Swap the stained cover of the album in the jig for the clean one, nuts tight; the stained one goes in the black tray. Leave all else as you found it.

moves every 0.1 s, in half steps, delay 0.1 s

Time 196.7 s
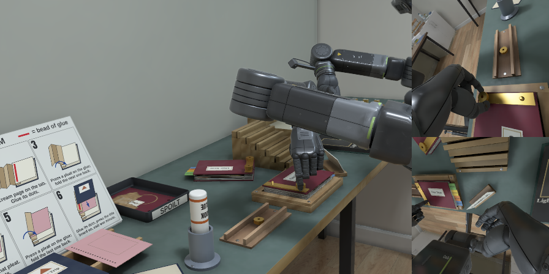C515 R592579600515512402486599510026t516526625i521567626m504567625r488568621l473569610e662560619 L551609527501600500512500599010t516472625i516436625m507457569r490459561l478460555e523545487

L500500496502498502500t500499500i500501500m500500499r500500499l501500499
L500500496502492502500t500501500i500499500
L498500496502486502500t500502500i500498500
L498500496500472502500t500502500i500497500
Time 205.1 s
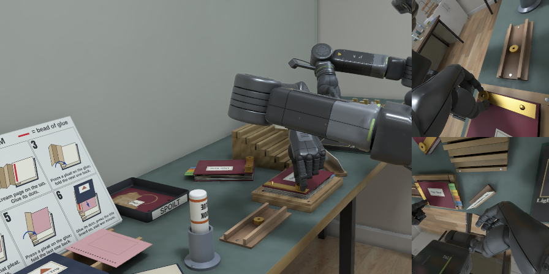C515 R592579600515512402486599510026t516526625i521567626m504567625r488568621l473569610e662560619 L552609527500600500502500600009t516470624i516437625m506455563r490457556l478459551e523543486

Lt502475491i504523491
L500496498500504500500
hold
Lt501477492i503522492
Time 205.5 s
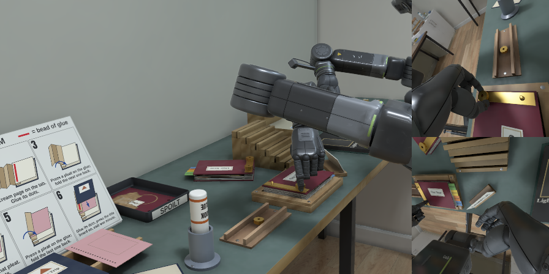C515 R592579600515512402486599510026t516526625i521567626m504567625r488568621l473569610e662560619 L552609527500600500512500599008t516469624i516437625m506455563r490457556l478459551e524543487

Lt502478492i503521492
Lt502479493i503520493
Lt502481494i503518494
L502496496t502482494i503517494
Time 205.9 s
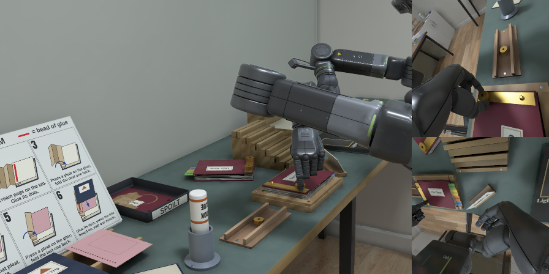C515 R592579600515512402486599510026t516526625i521567626m504567625r488568621l473569610e662560619 L552609527500600500512500599008t516469624i516436625m506455563r490457556l478459551e524543487

Lt502483495i503516495
Lt501484495i502516495
Lm500500499
Li502515495
Lt500491498i501508498
L502496498502498500500t500499500i500501500m500500501
L502498498502492500500t500501500i500499500
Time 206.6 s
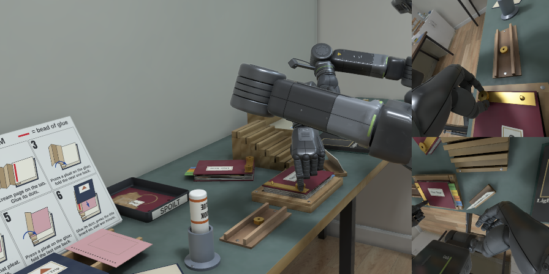C515 R592579600515512402486599510026t516526625i521567626m504567625r488568621l473569610e662560619 L552609527500600500511500599009t515470625i516436625m506455562r490457556l478459551e524543487

L500498498500484500500t500501500i500499500e502496502
L500498498500470500500t500502500i500498500
L500496498500448500500t500502500i500497500
L500498496500426500500t500505500i500495500m500501503r500501502l500501502e484508475
